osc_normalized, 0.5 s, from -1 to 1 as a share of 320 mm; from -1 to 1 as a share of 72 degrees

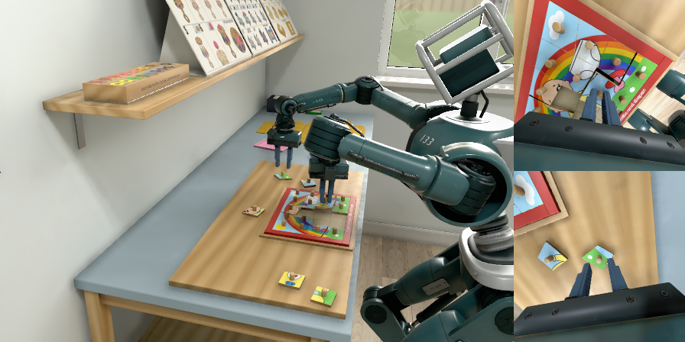R 541 -258 848, 0 1 -100, 100 -9 0, 30. L 364 -45 837, 0 -1 -100, -97 -24 0, 11. Base. Camera 262 1169 1409, 24 -90 -38, -97 -26 2

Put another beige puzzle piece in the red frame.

[-0.001, 0.001, -0.083, 0.000, 0.000, 0.000, 0.46, 0.006, -0.007, -0.021, 0.005, 0.056, 0.000, 1.00, 0.000, 0.000, 0.000]
